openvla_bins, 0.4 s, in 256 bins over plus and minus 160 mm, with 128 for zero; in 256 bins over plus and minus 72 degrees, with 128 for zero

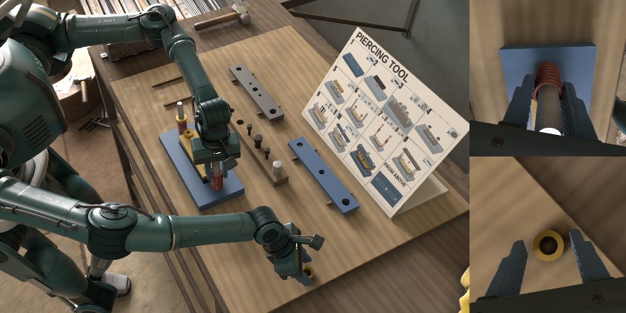R 164 260 1132, 50 58 64, -5 76 -65, 48. L -45 43 1227, 0 65 76, -98 16 -13, 29. Base. Camera 1065, -1 -65 -76

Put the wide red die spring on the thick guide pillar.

129 130 130 128 128 128 111 129 134 135 128 128 128 0 128 128 128
